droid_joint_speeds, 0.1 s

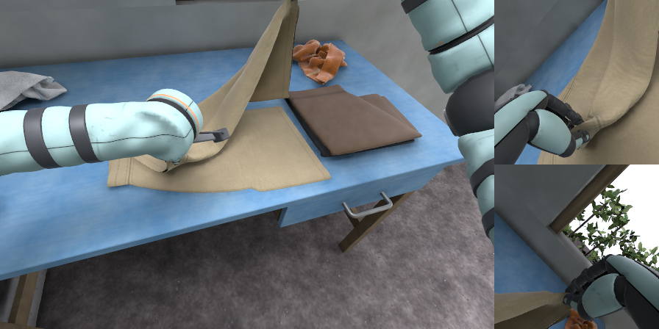R joints 99 51 -33 70 82 -96 54, 735 -216 1096, 26 3 -97, 96 10 26, 0, tips 15 37 102, 18 49 106, 5 46 104. L joints 98 41 -74 104 93 -120 145, 568 50 848, 1 0 -100, -93 -36 -1, 2, tips 14 -36 102, 18 -50 106, 2 -50 105. Torso joints 133. Base. Head -11 34. Camera 226 -19 1232, 62 -16 -77, -19 -98 5

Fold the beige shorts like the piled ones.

[-0.02, -0.02, 0.00, -0.05, -0.03, 0.05, -0.06, 1.00, 0.000, 0.000, 0.000, 0.000, 0.000, 0.000, 0.000, 0.000, 0.000, -0.04, 0.34, 0.23, 0.14, -0.09, 0.18, -0.54, 1.00, 0.000, 0.000, 0.000, 0.000, 0.000, 0.000, 0.000, 0.000, 0.000, 0.000, 0.000, 0.000, 0.00, 0.00, 0.00]
